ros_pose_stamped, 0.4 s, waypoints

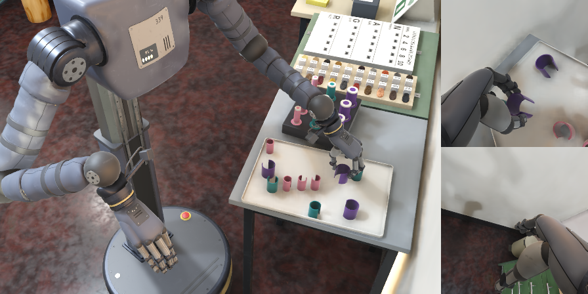R 405 -304 283, 0 0 -100, 100 0 0, 96, tips 15 -12 123, 21 106 124, 4 106 125, -13 107 122, -28 104 102. L 529 332 81, 0 0 -100, -98 -18 0, 36, tips 15 -20 124, 24 -70 125, 6 -71 125, -10 -41 63, -21 -39 57. Base. Camera 946 -647 1234, -48 50 -72, 74 67 -3
right_pose: {position: {x: 0.4051, y: -0.3044, z: 0.2826}, orientation: {x: -0.707, y: -0.707, z: 0.000, w: 0.000}}
right_gripper: {position: 0.0960}
right_thumb: {thumb_x: 0.0149, thumb_y: -0.0120, thumb_z: 0.1231}
right_index: {index_x: 0.0211, index_y: 0.1056, index_z: 0.1242}
right_middle: {middle_x: 0.0039, middle_y: 0.1063, middle_z: 0.1253}
right_ring: {ring_x: -0.0125, ring_y: 0.1067, ring_z: 0.1216}
right_little: {little_x: -0.0282, little_y: 0.1043, little_z: 0.1022}
left_pose: {position: {x: 0.5289, y: 0.3323, z: 0.0807}, orientation: {x: -0.767, y: 0.641, z: -0.001, w: 0.000}}
left_gripper: {position: 0.0358}
left_thumb: {thumb_x: 0.0153, thumb_y: -0.0195, thumb_z: 0.1242}
left_index: {index_x: 0.0241, index_y: -0.0702, index_z: 0.1254}
left_middle: {middle_x: 0.0059, middle_y: -0.0705, middle_z: 0.1248}
left_ring: {ring_x: -0.0098, ring_y: -0.0406, ring_z: 0.0632}
left_little: {little_x: -0.0210, little_y: -0.0392, little_z: 0.0575}
base: {forward: 0.0000, left: 0.0000, turn_left: 0.000}

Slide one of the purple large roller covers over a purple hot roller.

right_pose: {position: {x: 0.4048, y: -0.3045, z: 0.2827}, orientation: {x: -0.707, y: -0.707, z: 0.000, w: 0.000}}
left_pose: {position: {x: 0.5001, y: 0.3858, z: 0.1521}, orientation: {x: -0.767, y: 0.641, z: -0.001, w: 0.000}}
left_gripper: {position: 0.0210}
left_thumb: {thumb_x: 0.0171, thumb_y: -0.0483, thumb_z: 0.1164}
left_index: {index_x: 0.0219, index_y: -0.0550, index_z: 0.1213}
left_middle: {middle_x: 0.0060, middle_y: -0.0564, middle_z: 0.1199}
left_ring: {ring_x: -0.0097, ring_y: -0.0405, ring_z: 0.0585}
left_little: {little_x: -0.0200, little_y: -0.0392, little_z: 0.0545}
